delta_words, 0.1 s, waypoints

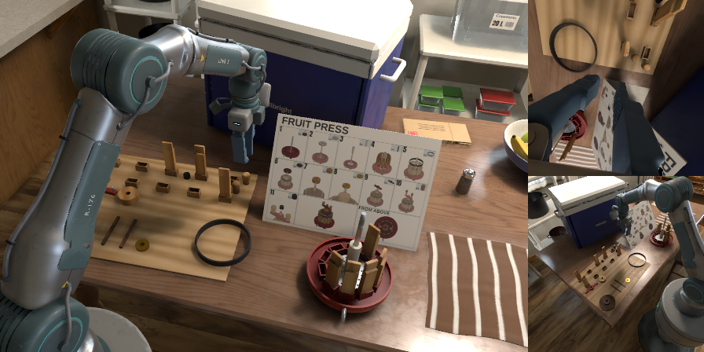R -30 727 897, 0 100 0, 30 0 95, 27. Base. Camera 1706, 2 67 74, 100 -2 0

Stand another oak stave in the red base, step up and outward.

R left 39 down 31 away 27 ccw 1 B500500500
